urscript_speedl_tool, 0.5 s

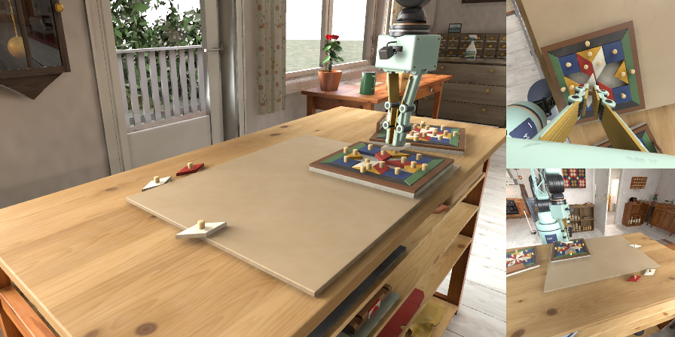R 356 268 950, -2 100 -2, -42 1 91, 11. Camera 1198, -1 35 94, 100 2 0

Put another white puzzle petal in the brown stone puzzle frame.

speedl(in_tool([-0.044, 0.026, 0.025, 0.00, 0.00, -0.01]), a=5)
rq_move(255)
